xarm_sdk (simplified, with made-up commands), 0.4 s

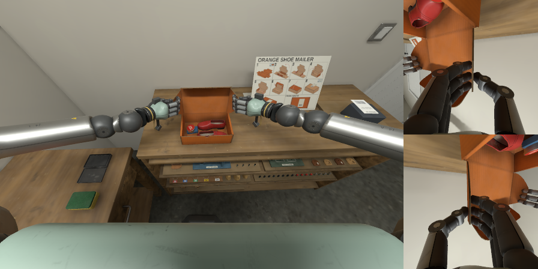R 638 -162 185, 73 61 -30, -65 76 -1, 0, tips 0 -11 144, 23 6 146, 0 5 145, -23 3 145. L 627 122 182, 79 -54 -30, 56 83 1, 0, tips 0 12 144, 23 -6 146, 0 -4 145, -23 -3 145. Base. Head 0 53. Camera 127 0 595, 60 0 -80, 0 -100 0
right.set_servo_cartesian([637.9, -161.5, 185.1, -178.8, 72.6, -138.7])
right.set_gripper_position(0)
right.move_thumb(0.0, -11.5, 144.2)
right.move_index(23.0, 6.4, 146.4)
right.move_middle(0.0, 4.9, 145.2)
right.move_ring(-23.0, 2.7, 144.9)
left.set_servo_cartesian([626.8, 121.6, 181.9, 178.4, 72.5, 144.2])
left.set_gripper_position(0)
left.move_thumb(0.0, 12.3, 143.9)
left.move_index(23.0, -5.5, 146.1)
left.move_middle(0.0, -4.2, 145.4)
left.move_ring(-23.0, -2.7, 144.6)
base.move(0.0, 0.0, 0.0)
head.move(0.1, 52.7)

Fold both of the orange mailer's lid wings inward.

right.set_servo_cartesian([607.4, -129.4, 177.1, -178.4, 74.4, -156.7])
right.move_thumb(0.0, -0.7, 139.8)
right.move_index(23.0, -0.1, 143.5)
right.move_middle(0.0, 2.4, 143.9)
right.move_ring(-23.0, -1.6, 142.6)
left.set_servo_cartesian([599.6, 86.0, 175.3, 177.9, 74.7, 162.4])
left.move_thumb(0.0, 2.3, 139.8)
left.move_index(23.0, 0.4, 143.3)
left.move_middle(0.0, -1.1, 143.9)
left.move_ring(-23.0, 0.1, 143.1)
base.move(0.0, -0.1, 0.0)
